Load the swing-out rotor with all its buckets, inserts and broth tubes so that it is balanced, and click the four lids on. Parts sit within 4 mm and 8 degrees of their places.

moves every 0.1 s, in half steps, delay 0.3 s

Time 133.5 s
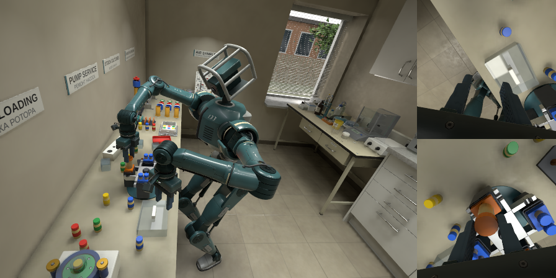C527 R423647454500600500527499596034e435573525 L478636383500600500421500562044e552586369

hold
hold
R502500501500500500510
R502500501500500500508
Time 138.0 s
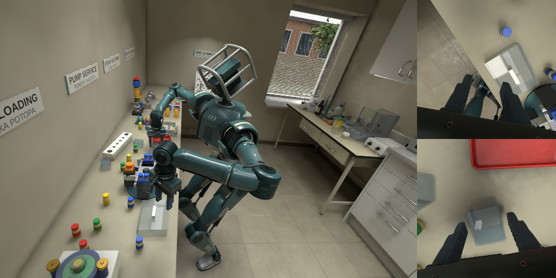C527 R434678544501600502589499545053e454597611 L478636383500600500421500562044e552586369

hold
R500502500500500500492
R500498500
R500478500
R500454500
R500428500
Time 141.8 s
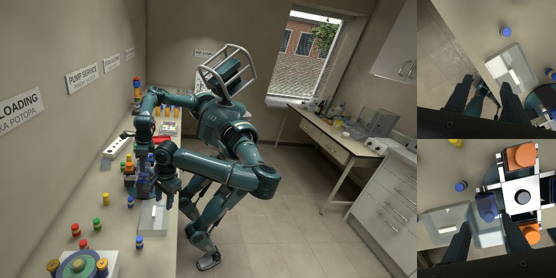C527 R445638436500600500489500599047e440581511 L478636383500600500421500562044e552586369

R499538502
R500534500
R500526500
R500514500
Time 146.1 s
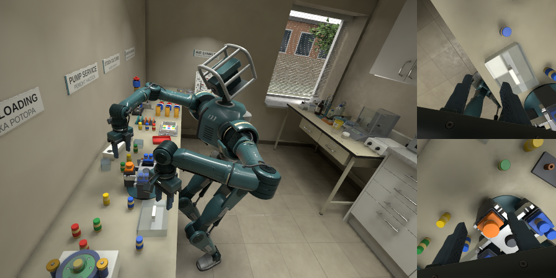C527 R409640462501600500550499587063e430581533 L478636383500600500421500562044e552586369

R424502552499536502500
R424506552501536503500
R430524549502536501500
R441544540500536500500
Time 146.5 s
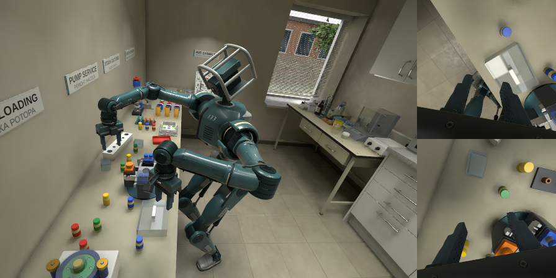C527 R392640474501600500572500569063e429583539 L478636383500600500421500562044e552586369

R461564526499534502500
R481572513499530502500
R494560504499522502500
R498540499500516500500
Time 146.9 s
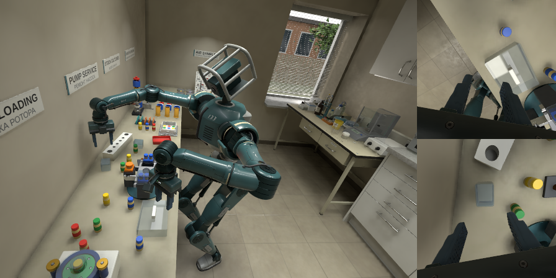C527 R380649483501600500588499547063e428589540 L478636383500600500421500562044e552586369

R501520498500508500500
hold
hold
R501524503
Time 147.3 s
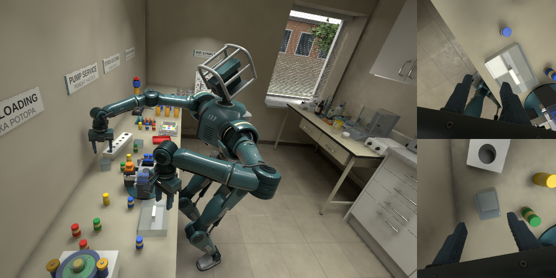C527 R379659483500600500594500535063e427594540 L478636383500600500421500562044e552586369

R502548505
R503554508501500498500
R502546505
R501544503
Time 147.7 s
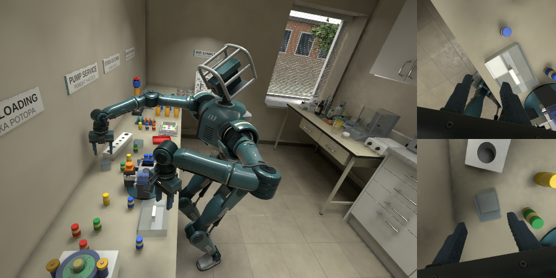C527 R379664484500600500594500535063e427596540 L478636383500600500421500562044e552586369

R501540503
R500536500
R501530498499500497477
R500518500
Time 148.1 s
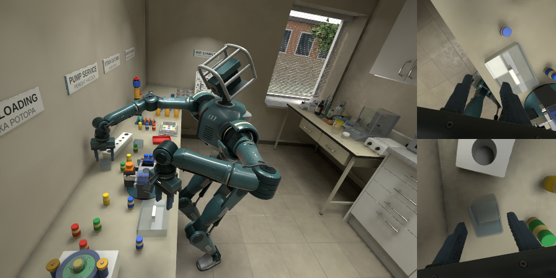C527 R379674485501600501594499535063e427601539 L478636383500600500421500562044e552586369

R500506500500500500500
R500502500
hold
hold
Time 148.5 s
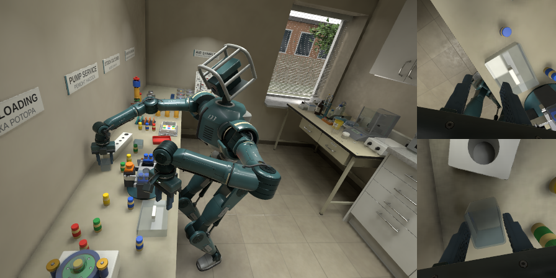C527 R379678485502600500594498535047e428604538 L478636383500600500421500562044e552586369

R500502500500500500492
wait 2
R500478500
R500450500
R500420500e497450512 Le500502500
R500404500
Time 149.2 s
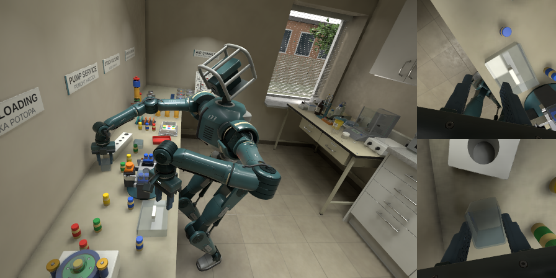C527 R380678485502600500594498535047e428604538 L478636383500600500421500562044e552586369

R500396500
R503396499500502500500
R515398492500506500500
R532408480500510500500
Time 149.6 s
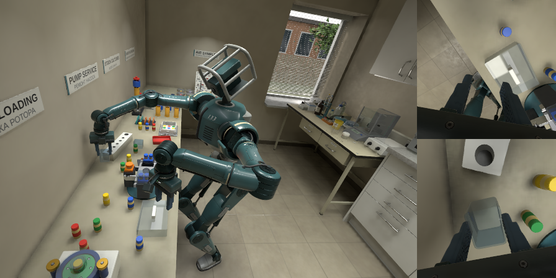C527 R379657485501600500594499535047e427592541 L478636383500600500421500562044e552586369

R553432463500512500500
R573460449500514500500
R583484442501514498500
R587496439501512498500
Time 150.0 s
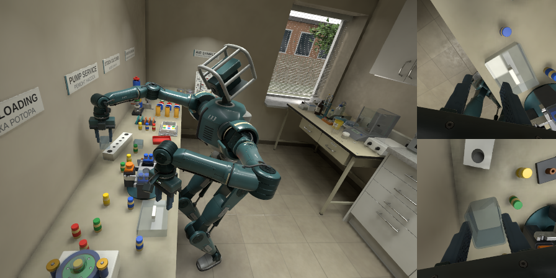C527 R386637480501600499596499529047e429581542 L478636383500600500421500562044e552586369

R589502438500512500500e509482471
R587502439500512500500
R582502444498512499500
R573506449498510499500
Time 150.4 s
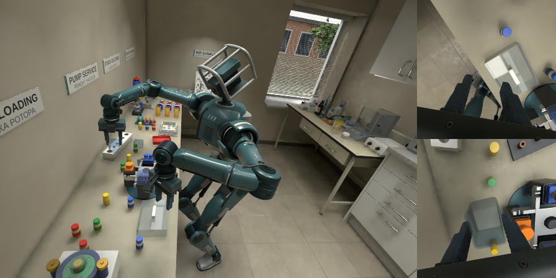C527 R405635467501600500598499519047e431577537 L477636383500600500421500562044e552586369

R554508461500508500500
R534510476500506500500
R514506489
R504502497
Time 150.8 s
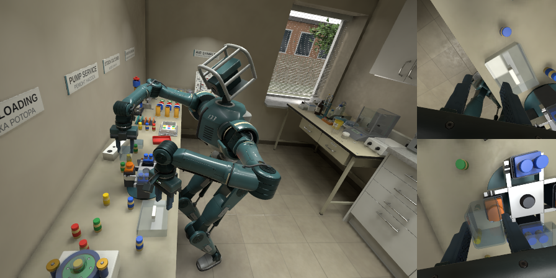C527 R421636455501600500599499512047e433576529 L478636383500600500421500562044e552586369

hold
hold
R500514500
R500528500501498498500
R500538500
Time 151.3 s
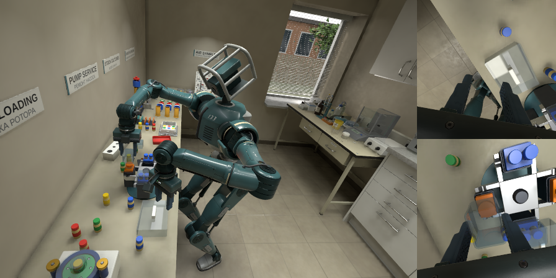C527 R423637454501600500599499510047e433576528 L478636383500600500421500562044e552586369

R500542500
R500538500
R500532500
R500518500
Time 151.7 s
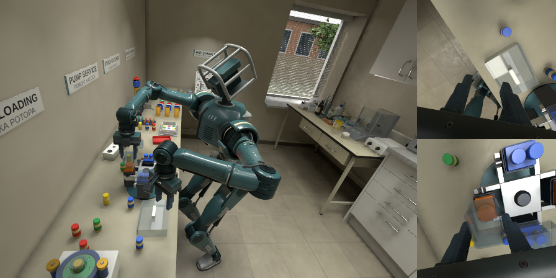C527 R423643454502600500599498511047e432580528 L478636383500600500421500562044e552586369

R500506500
hold
hold
R500504500
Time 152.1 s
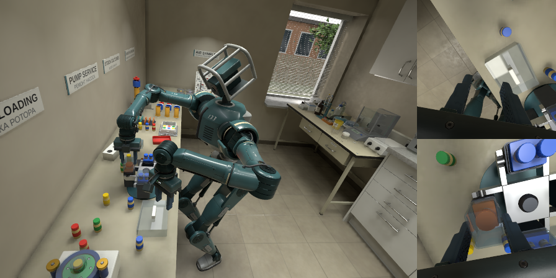C527 R423649454501600500599499511047e432582527 L478636383500600500421500562044e552586369

R498510499
R498516499
R500520500
R500522500
R500530500
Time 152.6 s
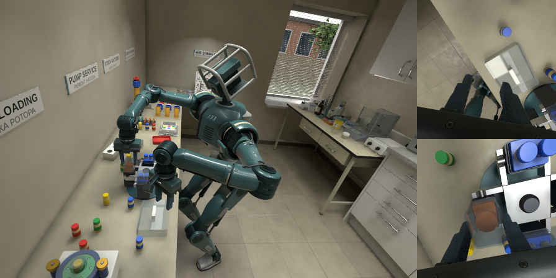C527 R422650454501600500599498511047e432583527 L478636383500600500421500562044e552586369

R500532500
hold
hold
R500520500
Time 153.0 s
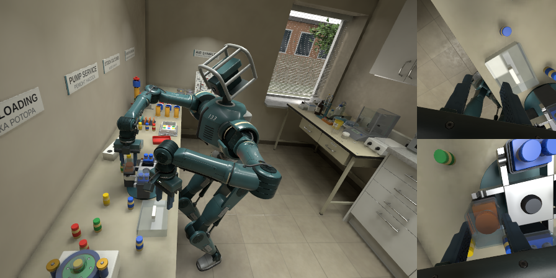C527 R423651454501600500599499511047e432584527 L478635383500600500421500562044e552586369

R500512500
R500504500
R500498500
R500496500
hold
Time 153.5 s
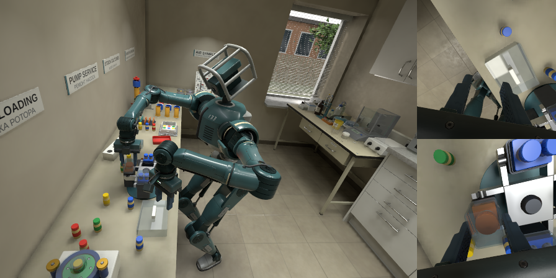C527 R423651454501600500599499511047e432584527 L478636383500600500421500562044e552586369

hold
R500496500498500499510
R500498500498500499508
R500498500
hold
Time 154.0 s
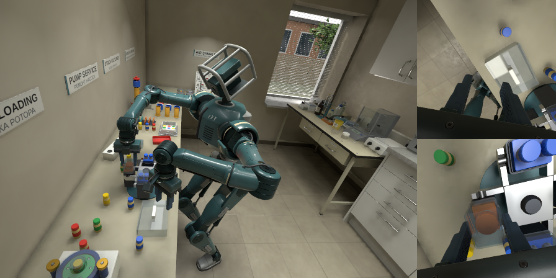C527 R423651454502600500599498511047e432584527 L478636383500600500421500562044e552586369

R500488500 L498492508500496500500
R500466500 L495478524500492500500
R496444509 L490472548500488500518
R488428525e504458524 L484480576500482500500e464468505
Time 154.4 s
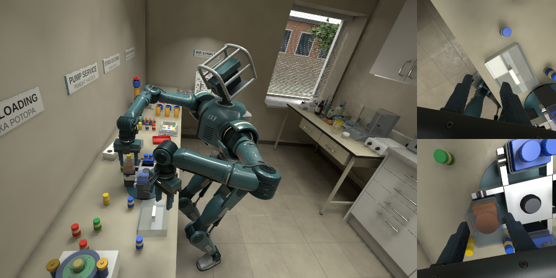C527 R423650454502600500599498511055e432583528 L477635384500600500420500561044e551586369

R477436549 L479490596500478500500e451464510
R467460573502500501500 L478496602500476500500
R461484586 L478500602501476498500
R457494590500500500500 L478500602501476498500
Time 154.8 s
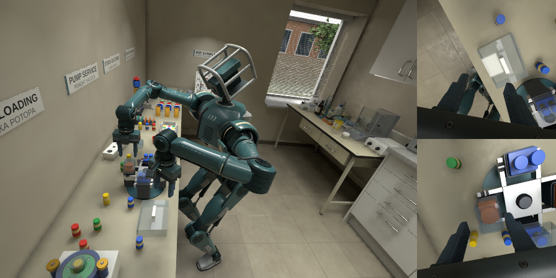C527 R420636460502600499599499511055e432575534 L474630399500600500413500550062e544580371

R456500592 L476500602500476500500
R456502592 L477500604500476500500e424464535
R457502590 L475500603500476500500
R458500593 L476500602500476500500
